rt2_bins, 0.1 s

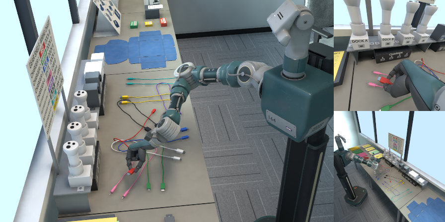R 516 -340 92, 45 18 -87, 37 -93 0, 4, tips 16 34 124, 16 60 125, 7 45 63, -10 43 56, -22 42 51. Base. Camera 1038 721 1168, -45 -69 -57, -82 58 -5

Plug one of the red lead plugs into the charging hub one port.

0 132 123 123 128 128 105 255 128 128 128 128 128 128 128 128 128 128 128 128 128 128 128 128 128 128
